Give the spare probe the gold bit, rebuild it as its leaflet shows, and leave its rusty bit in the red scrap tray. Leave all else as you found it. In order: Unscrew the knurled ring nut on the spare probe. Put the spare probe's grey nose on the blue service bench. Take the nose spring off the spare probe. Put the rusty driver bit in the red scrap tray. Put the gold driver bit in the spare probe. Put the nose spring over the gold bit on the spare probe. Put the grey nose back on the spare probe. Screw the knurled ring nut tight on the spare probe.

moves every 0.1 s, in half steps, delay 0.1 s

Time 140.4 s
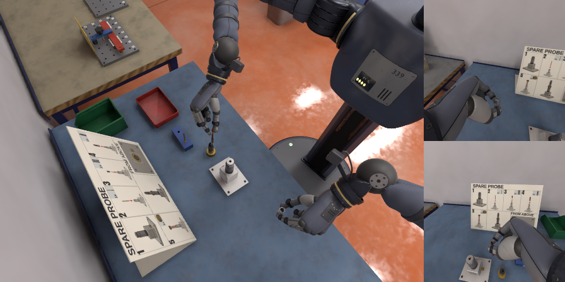C562 R497669350526580446410500456000t515539625i516556626m506544570r490540563l478539557e513623468 L541667290445579527543500590002t515465624i516442626m507455563r490457556l478458551e645637255

R429506575505500502500 Lt500489497
R429506575505500502500
R429506575
R429506575503500503500
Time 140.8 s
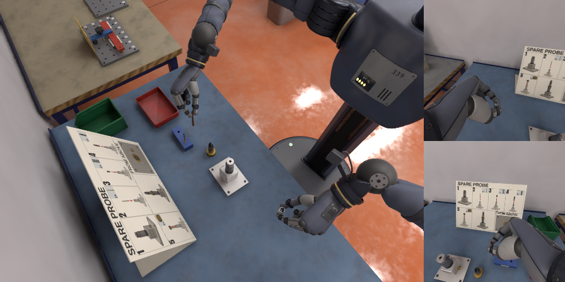C562 R479670369525582448410500456000t515539625i516556626m506544570r490540563l478539557e520626478 L541667290445579527543500590002t515465624i516442626m507455563r490457556l478458551e645637255

R429506575503500503500
R429510575505500502500
R428514573505500502500
R431522569505500502500
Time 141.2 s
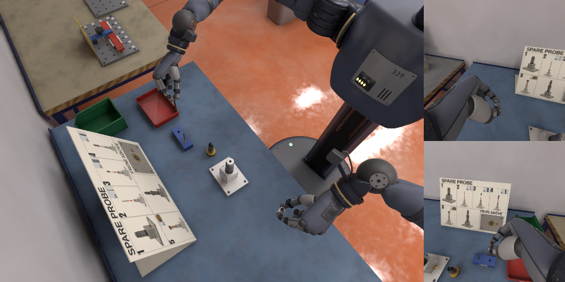C562 R466672383524583450410500456000t515539625i516556626m506544570r490540563l478539557e524627482 L541667290445579527543500590002t515465624i516442626m507455563r490457556l478458551e645637255

R436528565503500503500
R444536560
R450544553
R456550546
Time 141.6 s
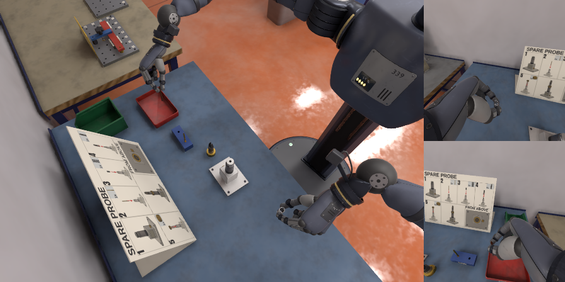C562 R451679399523585452410500456000t515539625i516556626m506544570r490540563l478539557e524627481 L541667290445579527543500590002t515465624i516442626m507455563r490457556l478458551e645637255

R459556543
R461558542
R463554537e477500475
R478534524e484500483
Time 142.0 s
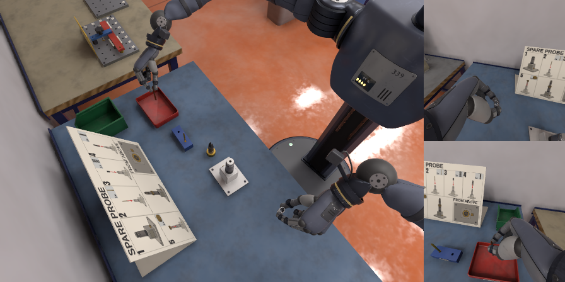C562 R442691408523585452410500456000t515539625i516556626m506544570r490540563l478539557e520628477 L541667290445579527543500590002t515465624i516442626m507455563r490457556l478458551e645637255

R490512508e493500494
Re500500500
R501496497501500502500
R502498499
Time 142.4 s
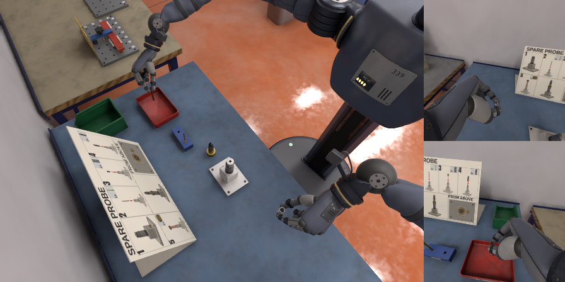C562 R439694410523585452410500456000t515539625i516556626m506544570r490540563l478539557e518628475 L541667290445579527543500590002t515465624i516442626m507455563r490457556l478458551e645637255

hold
R500502500503500501500
R500516500513500505500
R501528502526500511500
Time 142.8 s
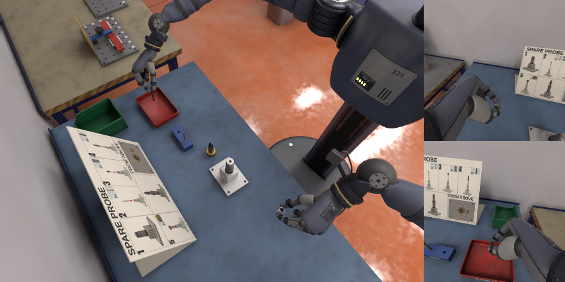C562 R439695410522586454410499456000t515539625i516556626m506544570r490540563l478539557e518628475 L541667290445579527543500590002t515465624i516442626m507455563r490457556l478458551e645637255

R500534500531500513500
R500534500532500515500
R501534497532500515500
R502530495532500515500
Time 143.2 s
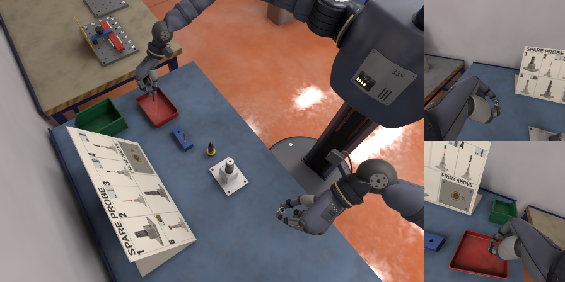C562 R439702411513596475410500456000t515539625i516556626m506544570r490540563l478539557e517627474 L541667290445579527543500590002t515465624i516442626m507455563r490457556l478458551e645637255

R507524486533500517500
R511520478533500517500
R511518474533500517500
R511518474532500515500
